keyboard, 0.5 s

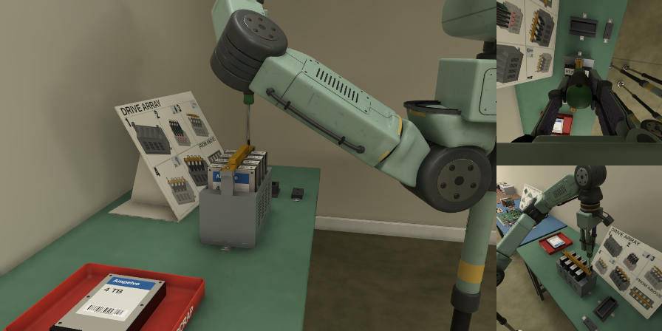R 2 55 964, 0 100 6, 100 0 -7, 31. Base. Camera 385, 0 27 96, 100 -1 0

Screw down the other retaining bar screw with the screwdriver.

> r1 w2 e61 j4 x30
